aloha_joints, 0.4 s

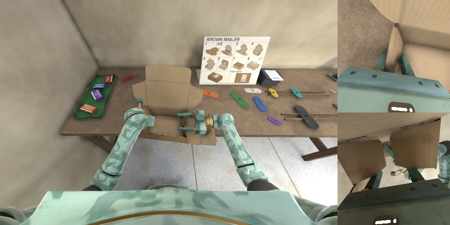R joints 15 13 -11 87 124 -92 119, 434 -56 80, 6 99 -11, -100 6 -3, 66. L joints 13 2 -25 111 22 -104 47, 479 127 33, 54 3 -84, -13 -98 -12, 36. Torso joints 321. Base. Head 0 54. Camera 144 0 567, 58 0 -81, 0 -100 0
[0.225, 0.043, -0.439, 1.944, 0.379, -1.819, 0.824, 0.33, 0.263, 0.222, -0.189, 1.520, 2.163, -1.600, 2.084, 0.60, 0.321, 0.000, 0.000, 0.000, 0.000, 0.951]

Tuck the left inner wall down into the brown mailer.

[0.218, 0.047, -0.399, 1.956, 0.424, -1.808, 0.815, 0.00, 0.260, 0.219, -0.187, 1.501, 2.162, -1.610, 2.061, 0.62, 0.321, 0.000, 0.000, 0.001, 0.002, 0.951]
